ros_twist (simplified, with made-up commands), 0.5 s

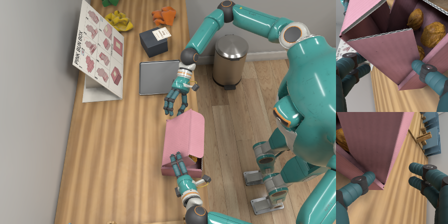R 554 -102 124, 40 76 -51, 59 21 78, 50, tips 0 -34 145, 12 33 146, -12 33 147. L 570 116 119, 7 -93 -37, -27 34 -90, 61, tips 0 38 145, 12 -39 147, -12 -40 147. Base. Camera 622 530 1115, -4 -54 -84, -99 15 -5

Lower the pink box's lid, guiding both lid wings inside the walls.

right_twist: {linear: {x: 0.004, y: 0.028, z: -0.033}, angular: {x: 0.00, y: -0.02, z: -0.01}}
right_gripper: {position: 0.050}
right_thumb: {thumb_x: 0.000, thumb_y: 0.000, thumb_z: 0.000}
right_index: {index_x: 0.000, index_y: 0.000, index_z: 0.000}
right_middle: {middle_x: 0.000, middle_y: 0.000, middle_z: 0.000}
left_twist: {linear: {x: 0.000, y: 0.000, z: 0.000}, angular: {x: 0.00, y: 0.00, z: 0.00}}
left_gripper: {position: 0.088}
left_thumb: {thumb_x: 0.000, thumb_y: 0.002, thumb_z: -0.001}
left_index: {index_x: 0.000, index_y: -0.004, index_z: -0.001}
left_middle: {middle_x: 0.000, middle_y: 0.000, middle_z: 0.000}
cmd_vel: {linear: {x: 0.000, y: 0.000}, angular: {z: 0.000}}
